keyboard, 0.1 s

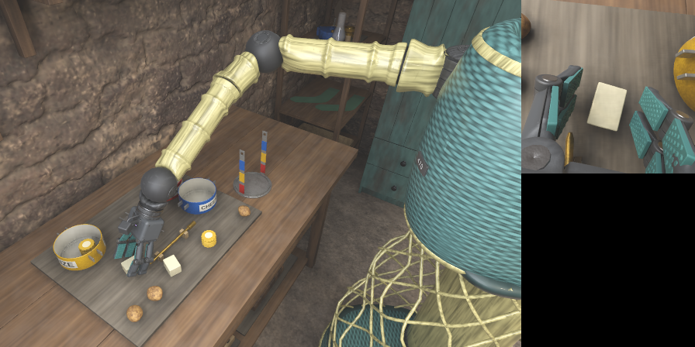R -312 777 570, -37 86 -36, -68 1 73, 65. Base. Camera 824, 3 63 77, 100 -4 0

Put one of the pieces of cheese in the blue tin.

> x38
